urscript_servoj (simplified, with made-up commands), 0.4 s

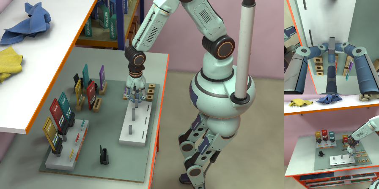R joints -17 22 120 -5 34 64, 388 115 85, -2 -3 -100, 74 -68 0, 13, tips 0 -14 146, 12 8 146, -14 8 147. Torso joints 306. Base. Camera 514 1472 1231, -9 -77 -63, -99 11 0
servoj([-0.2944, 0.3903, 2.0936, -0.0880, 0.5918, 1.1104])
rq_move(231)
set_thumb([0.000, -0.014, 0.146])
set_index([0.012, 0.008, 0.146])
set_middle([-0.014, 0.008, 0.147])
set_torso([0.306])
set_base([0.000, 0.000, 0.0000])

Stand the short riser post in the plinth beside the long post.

servoj([-0.2789, 0.4065, 2.0866, -0.0497, 0.5891, 1.0631])
rq_move(255)
set_thumb([0.000, -0.008, 0.144])
set_index([0.006, 0.000, 0.142])
set_middle([-0.014, 0.007, 0.146])
set_base([0.000, 0.000, -0.0001])
